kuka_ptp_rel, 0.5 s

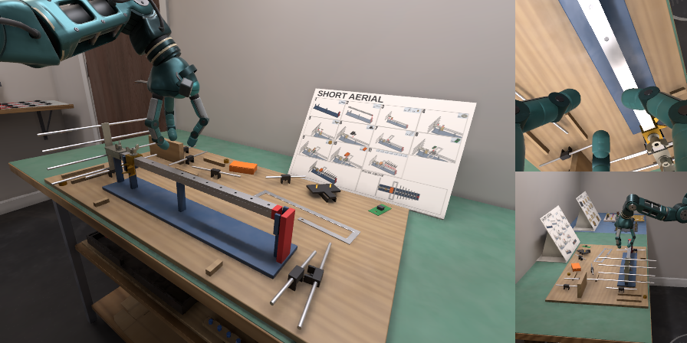R joints -15 27 84 -34 -93 -115, 553 72 167, 3 7 -100, -56 83 4, 46, tips 0 -31 152, 27 16 153, -27 16 153. Torso joints 797. Base. Camera 210 -362 315, 78 50 -38, 56 -83 5

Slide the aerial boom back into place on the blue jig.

PTP_REL {A1 14.74, A2 -4.14, A3 4.32, A4 1.71, A5 6.10, A6 -10.94}
GRIP(46.0)
SET_base({forward 0.0, left 0.0, turn_left -0.04})
